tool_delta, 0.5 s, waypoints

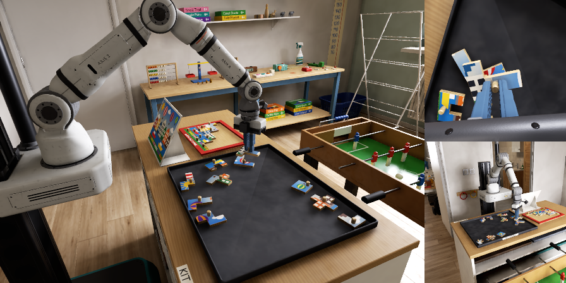R 118 453 895, 0 100 -1, 78 0 -62, 10. Base. Camera 536, -2 42 91, 100 5 0

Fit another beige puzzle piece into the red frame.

R614326500500500428490 B500500500
